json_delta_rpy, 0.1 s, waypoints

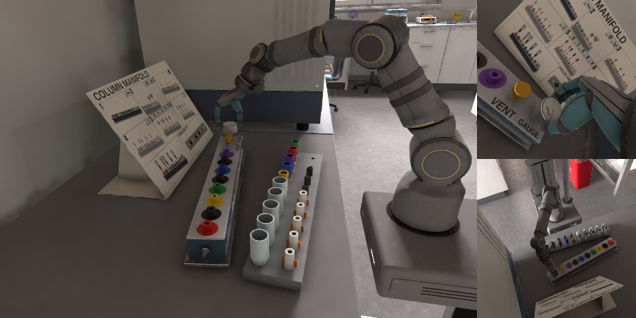R 561 -186 104, 0 0 -100, 99 11 0, 36, tips 10 9 104, 20 58 105, 6 58 105. Base. Camera 333 674 431, 20 -87 -44, -98 -21 -4

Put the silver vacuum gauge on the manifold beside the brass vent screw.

{"arm": {"position": {"x": 0.2, "y": -1.2, "z": 0.1}, "rotation": {"roll": -0.3, "pitch": 0.0, "yaw": -17.4}, "grip": 0.26, "thumb": {"thumb_x": 2.9, "thumb_y": 15.0, "thumb_z": -1.9}, "index": {"index_x": -1.4, "index_y": -7.8, "index_z": -2.0}, "middle": {"middle_x": 0.0, "middle_y": -5.4, "middle_z": -2.0}}, "base": {"forward": -0.1, "left": 0.0, "turn_left": 0.0}}
